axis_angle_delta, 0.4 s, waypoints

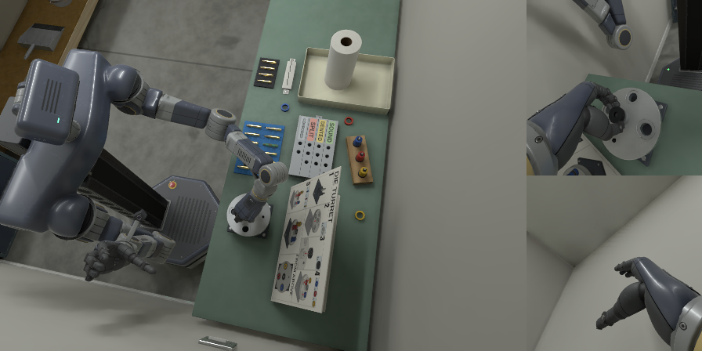R 350 -304 557, 82 -26 50, -52 -1 85, 96, tips 15 -12 123, 21 106 124, 4 106 125, -13 107 122, -28 104 102. L 501 -48 103, 0 0 -100, 63 77 0, 27, tips 16 -27 124, 24 -69 125, 7 -70 125, -10 -43 56, -22 -42 51. Base. Camera 680 -303 1271, -12 32 -94, 98 20 -6

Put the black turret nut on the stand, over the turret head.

right thumb: 0.0 0.0 0.0; ring: 0.0 0.0 0.0
left position: -0.1 -0.1 -0.2; rotation: 0.01 0.00 1.00 35.6; gripper: 3.5; thumb: -0.1 0.4 0.0; index: 0.0 -0.4 0.0; middle: 0.0 -0.4 0.0; ring: 0.0 0.1 0.0; little: 0.1 0.1 0.1
base: 0.0 0.0 0.0
